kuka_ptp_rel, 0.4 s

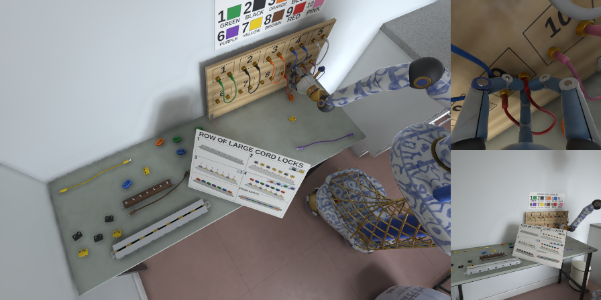R joints -43 67 6 84 -132 57 -46, 649 403 138, 96 11 -25, -20 -37 -91, 6, tips 0 -12 132, 10 7 132, -8 3 131. Torso joints 587. Base. Camera -20 986 1016, 38 -16 -91, -29 -96 4

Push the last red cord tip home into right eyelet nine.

PTP_REL {A1 -0.32, A2 -0.68, A3 0.07, A4 1.50, A5 -0.04, A6 0.83, A7 0.62}
GRIP(11.1)
SET_thumb({thumb_x 0.0, thumb_y -23.2, thumb_z 10.5})
SET_index({index_x 24.8, index_y 14.3, index_z 15.1})
SET_middle({middle_x -26.0, middle_y 15.3, middle_z 14.9})
SET_base({forward 0.4, left 0.1, turn_left -0.07})
